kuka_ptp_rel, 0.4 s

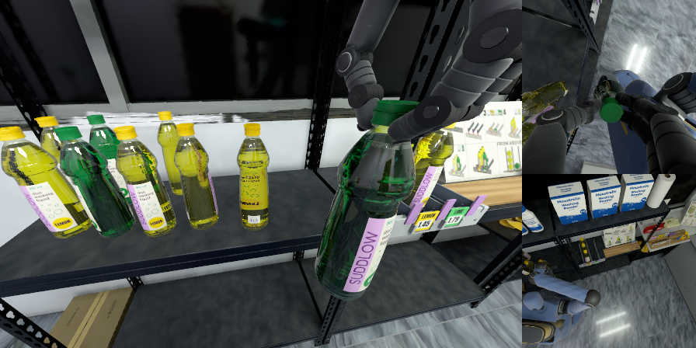R joints 170 29 -103 121 -76 75 -35, 342 -60 320, -3 -1 -100, -80 -60 3, 20, tips 0 -22 176, 15 20 177, -15 22 178. Torso joints 267. Base. Head 14 29. Camera 141 19 350, 85 22 -48, 25 -97 0

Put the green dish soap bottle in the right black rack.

PTP_REL {A1 -0.08, A2 -0.01, A3 0.13, A4 0.03, A5 0.09, A6 -0.02, A7 0.21}
GRIP(5.2)
